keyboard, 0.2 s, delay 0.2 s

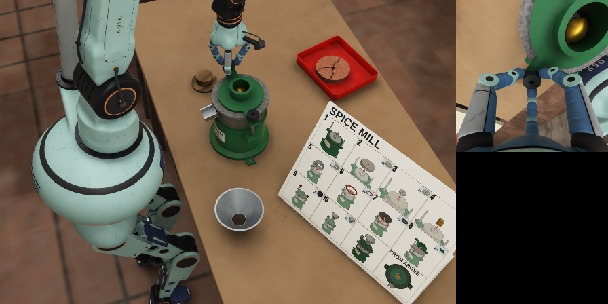R 6 1072 1049, 0 100 0, -89 0 -45, 29, tips 0 -23 147, 19 11 147, -18 11 147. Base. Camera 1275, 0 82 58, 100 0 0

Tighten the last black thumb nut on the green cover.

> d1 e18 x18 thumb 0 4 -2 index -6 -3 -4 middle 6 -3 -4
